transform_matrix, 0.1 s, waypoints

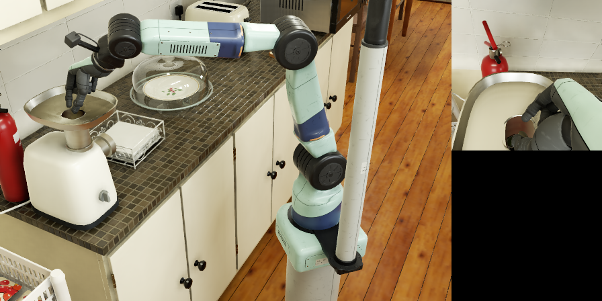R 116 619 311, -17 43 -89, 93 36 0, 11, tips 16 28 125, 15 64 126, 6 44 68, -10 42 60, -22 40 55. Camera -1044 551 894, 81 -21 -55, -27 -96 -3
matrix: -0.319 0.933 -0.168 0.116 0.829 0.361 0.427 0.619 0.459 -0.003 -0.888 0.311; gripper: 0.011; thumb: 0.016 0.028 0.125; index: 0.015 0.064 0.126; middle: 0.006 0.044 0.068; ring: -0.010 0.042 0.060; little: -0.022 0.040 0.055

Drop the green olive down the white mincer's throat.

matrix: -0.316 0.934 -0.164 0.123 0.829 0.356 0.431 0.607 0.461 0.000 -0.888 0.341; gripper: 0.022; thumb: 0.015 0.021 0.124; index: 0.015 0.074 0.125; middle: 0.006 0.043 0.072; ring: -0.010 0.042 0.062; little: -0.022 0.040 0.057
